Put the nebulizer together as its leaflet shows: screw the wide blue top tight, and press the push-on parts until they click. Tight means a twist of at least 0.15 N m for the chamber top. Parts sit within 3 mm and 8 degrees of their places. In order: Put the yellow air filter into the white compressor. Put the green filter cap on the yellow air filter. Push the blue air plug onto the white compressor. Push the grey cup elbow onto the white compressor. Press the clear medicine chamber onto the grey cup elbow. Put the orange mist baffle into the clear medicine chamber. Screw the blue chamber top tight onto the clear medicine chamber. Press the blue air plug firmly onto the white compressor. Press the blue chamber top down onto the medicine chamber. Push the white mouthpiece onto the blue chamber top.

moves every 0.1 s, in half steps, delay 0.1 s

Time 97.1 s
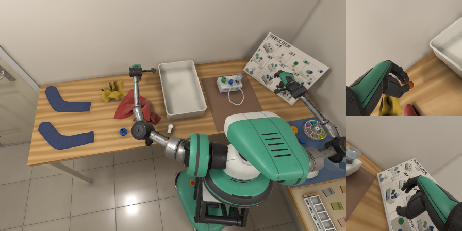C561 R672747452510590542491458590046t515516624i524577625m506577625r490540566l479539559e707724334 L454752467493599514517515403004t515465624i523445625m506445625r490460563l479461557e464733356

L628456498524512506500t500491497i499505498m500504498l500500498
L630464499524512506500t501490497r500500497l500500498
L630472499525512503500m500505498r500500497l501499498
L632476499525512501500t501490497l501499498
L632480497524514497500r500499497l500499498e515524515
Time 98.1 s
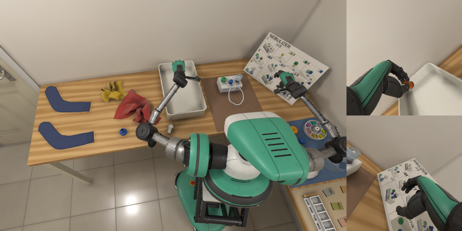C561 R672747452510590542491458590046t515516624i524577625m506577625r490540566l479539559e707724334 L523737468499588548498548412003t515464624i523446625m506445625r490459557l479459552e474744365

L631494503493512493500r500498499l500499499e572514568
L631492505485512495500
L631494505477512496500
L633498505475512499500
L633500505476512501500
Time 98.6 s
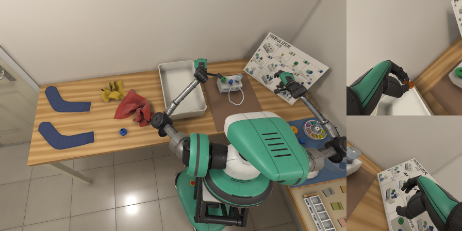C561 R672747452510590542491458590046t515516624i524577625m506577625r490540566l479539559e707724334 L558736468508593536490537408003t515464624i523446625m506445625r490457556l478458551e497744383

L634502507476512503500
L634502507476512505500
L631506505477510507500
L625508504479510506500e607448524
L615510504481510506500
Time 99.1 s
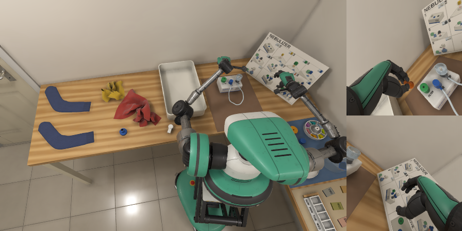C561 R672747452510590542491458591046t515516624i524577625m506577625r490540566l479539559e707724334 L593738468506599514479515403003t515464624i523446625m506445625r490457556l478458551e527734394

L597512506485508507500
L580514505489506506500e577454497
L560514503491504504500e554456496
L542510504494504501500e538464497
L521506504496502501500e520476496
